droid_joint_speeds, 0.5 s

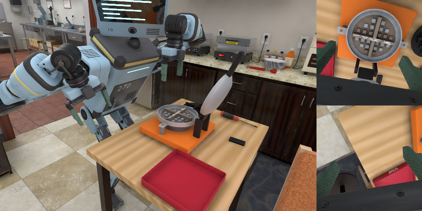R joints 12 80 53 127 114 -106 47, 334 -399 193, 10 30 -95, 11 94 31, 110. L joints 152 3 -86 83 -61 98 -97, 428 -58 281, 0 0 -100, 0 100 0, 110. Torso joints 329. Base. Camera 877 -756 520, -54 73 -42, 79 61 5

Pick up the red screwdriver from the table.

[0.67, -0.04, -0.63, -0.05, 0.09, 0.14, 0.14, 0.00, 0.01, 0.00, 0.01, -0.01, 0.00, 0.01, 0.00, 0.00, -0.005, 0.000, 0.000, 0.000]
